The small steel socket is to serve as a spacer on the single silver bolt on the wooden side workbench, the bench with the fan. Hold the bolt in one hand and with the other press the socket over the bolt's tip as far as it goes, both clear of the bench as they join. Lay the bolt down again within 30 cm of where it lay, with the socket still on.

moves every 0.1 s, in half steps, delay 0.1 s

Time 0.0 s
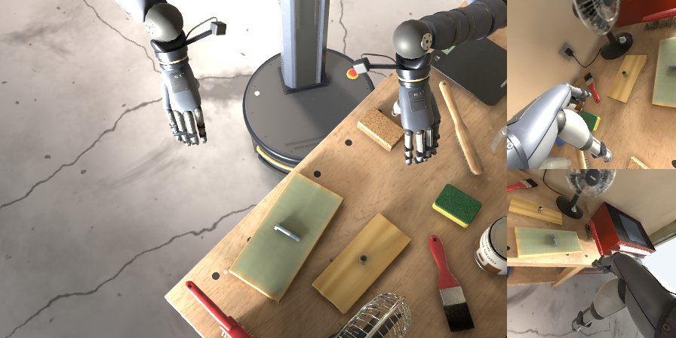C566 R450772402500600500518500402096t515488623i521606624m504606625r487607622l472604602e394729489 L560779388500600500483500598096t515512623i521394624m504394625r487393622l472396602e616763456

hold
Rm500498500
Ri498500500m500481499r500489501l500498501
Ri496500500m500456485r500458494l502476507
Ri495500500m502444462r502436467l506446496
Rm502457456r503447447l507438468
Ri498500500m502481467r502475452l504460454
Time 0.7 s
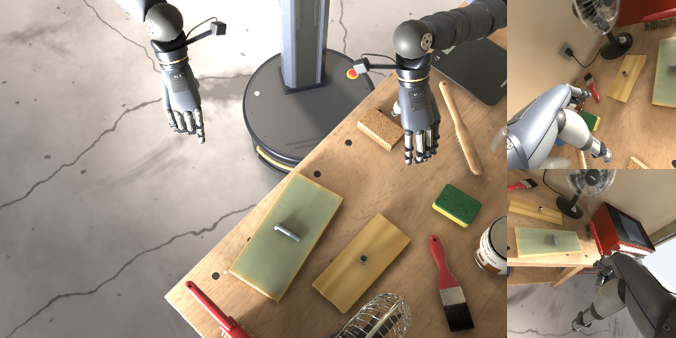C566 R450772402500600500517500402074t515488623i516605624m505548592r489544593l477552599e394729489 L560779388500600500483500598096t515512623i521394624m504394625r487393622l472396602e616763456

Rm501495486
Rm500498493l501500485
Rm500500495r500500498l501500497
Rl501500498
Li501500500r500511501l500502501
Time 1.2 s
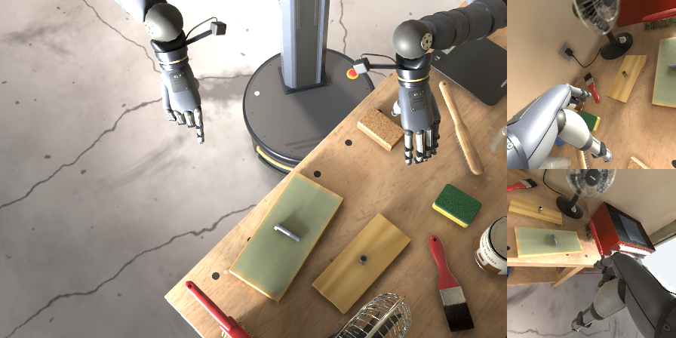C566 R450772402500600500517500402072t515488623i516605624m506543575r490540567l479539563e394729489 L560779388500600500483500598096t515512623i521394624m504394625r487393622l472396602e616763456

Rl501500498 Li502500500m501500500r500542494l502524507
Rl500500498 Lm502500500r502564467l506554496
Li502500500r503553447l507562468
Lr502525453l504540454
Lr501504475l502513464
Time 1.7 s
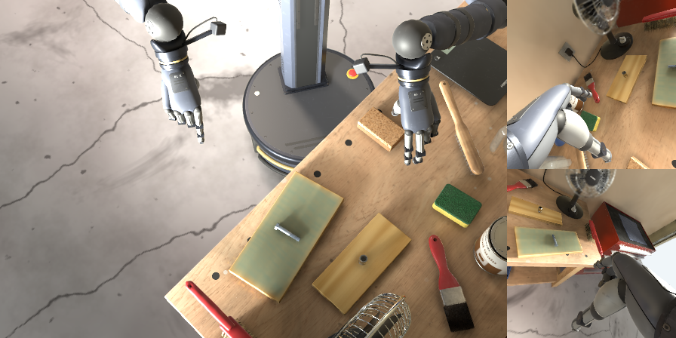C566 R450772402500600500517500402072t515488623i516605624m506544574r490540567l478539560e394729489 L560779388500600500483500598096t515512623i523395624m506394625r490460582l478458588e616763456

hold
Lr500500498
Lr500500498l501500498
R494500499500502498500
R486500499501508496500 Ll500500498
R478502498501512494500 Ll500500498
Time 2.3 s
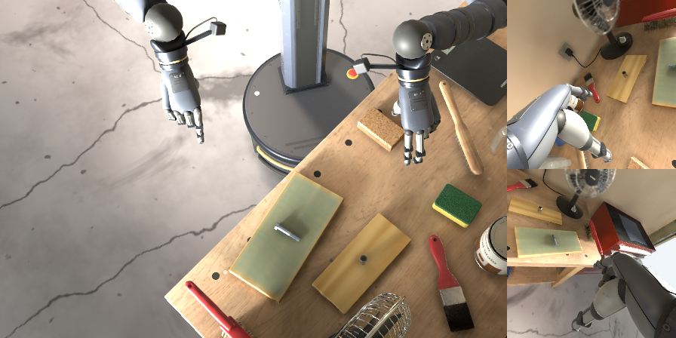C566 R449772402501600500516500401072t515488623i516605624m506544574r490540567l478539560e394730490 L560779388500600500483500598096t515512623i524395624m506394625r490460566l479461562e616763456

R470506496502516490500e490520510
R464508495503520486500e487528514
R458512494503522484500e485538513 Ll500500499
R456516495506526483500e485544511
R456522493506528481500e485550511
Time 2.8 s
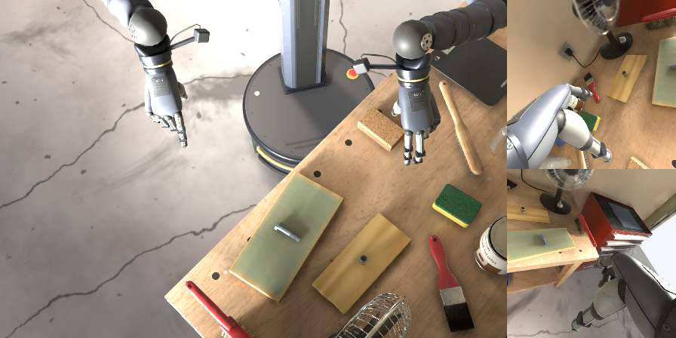C566 R441774401511599501501501400072t515488623i516605624m506544574r490540567l478539560e391736492 L560779388500600500483500598096t515512623i524395624m506394625r490460566l479461560e616763456

R461530492507528477500e489554506
R469536490509528475500e493558496
R478542485511528474500e494564489
R489548484513526474500
R504548478515524475500e506568471 Le500500498
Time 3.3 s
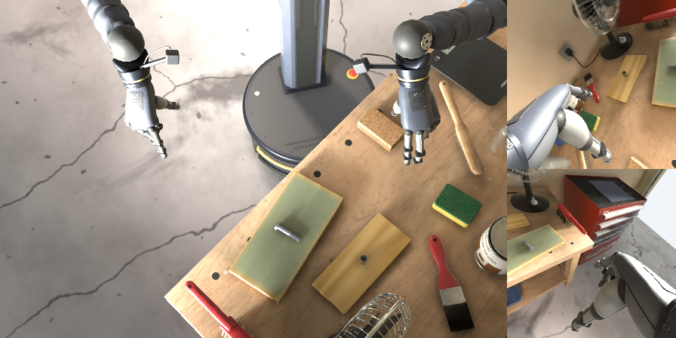C566 R432782399534594503476512404072t515488623i516605624m506544574r490540567l478539560e388752492 L560779388500600500483500598096t515512623i524395624m506394625r490460566l478461560e616763456

R519552475517522475500e512576460
R537548469519520477500e521568447
R550546465520516480500e529558438
R567536462518512483500e533546435
R579530463519510487500e541536429
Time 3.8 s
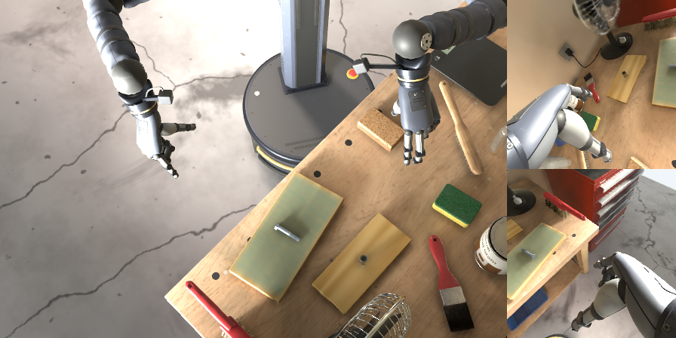C566 R440795391556582509463534414072t515488623i516605624m506544574r490540567l478539560e392770481 L560779388500600500483500598096t515512623i524395624m506394625r490460566l478461560e616763456

R587522462518508493500e548526422
R592514459515504499500e553510419
R594508460511502506500e557496420
R591504461507500514500e563486421
R586500460504498519500e566472424
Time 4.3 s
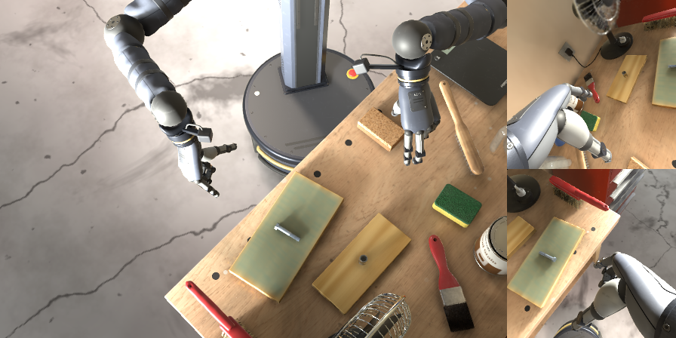C566 R463801380560578518460549422072t515488623i516605624m506544574r490540567l478539560e406775459 L560779388500600500483500598096t515512623i524395624m506394625r490460566l478461560e616763456

R577498460501498527500e569464428
R567494460496498532500e570460437
R557490462491496533500e566456448
R544482464487496534500e562450455
R533478466485498534500e558452463
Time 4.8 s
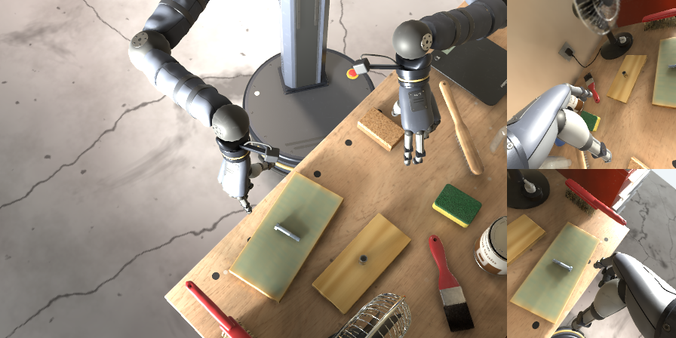C566 R484800368535592518450534421072t515488623i516605624m506544574r490540567l478539560e428762439 L560779388500600500483500598096t515512623i524395624m506394625r490460566l478461560e616763456

R525472468485498532500e553458472
R520470471486498530500e547458479 Le500496500
R515470475487500526500e540462486
R510472480487502522500e533466490
R507474483489500516500e526474491
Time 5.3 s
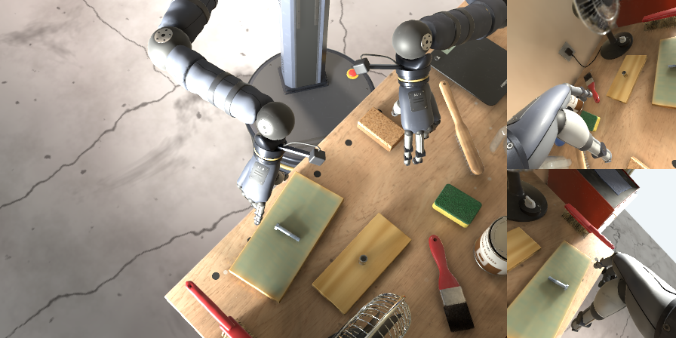C566 R488793360508600506445509417072t515488623i516605624m506544574r490540567l478539560e440751433 L560779388500600500483500598096t515512623i524395624m506394625r490460566l478461560e616763456

R504480489491500513500e517484495
R501488494495500507500e511486498
R502496498e504496499
Re502500498
R500500500500500500500
